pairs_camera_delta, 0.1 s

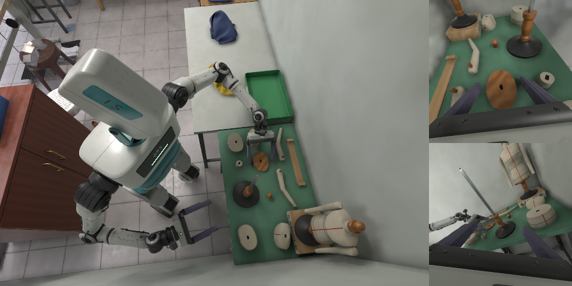R -11 320 953, 89 -32 32, 22 93 31, 128. L 256 100 1183, 10 93 36, -99 11 -3, 114. Base. Camera 1950, -2 -40 -92

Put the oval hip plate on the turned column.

R: position x=+0 y=+0 z=+0 | L: position x=+0 y=+0 z=+0 grip=-40 | base forward=+0 left=+0 turn_left=+0.0
